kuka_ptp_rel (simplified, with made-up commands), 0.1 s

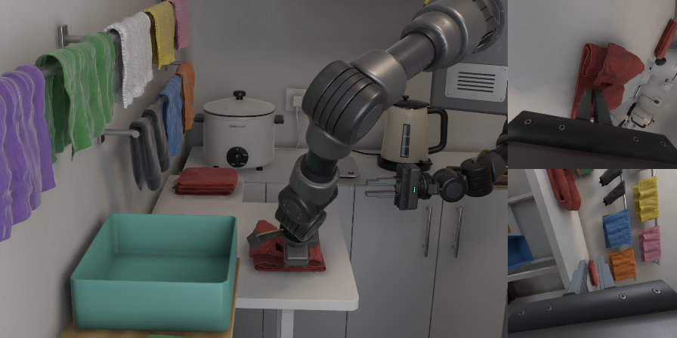R joints -19 24 -60 106 29 15 93, 300 -37 80, 83 56 0, 0 0 100, 20. L joints 53 73 -115 107 2 6 -46, 359 340 36, 33 -63 -70, 32 -62 71, 6. Torso joints 903. Base. Camera -140 1589 645, 41 -86 -30, -90 -43 1

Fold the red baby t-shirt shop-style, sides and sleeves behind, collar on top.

L: PTP_REL {A1 0.10, A2 0.09, A3 0.04, A4 0.12, A5 -0.15, A6 -0.03, A7 0.03}
L: GRIP(14.4)
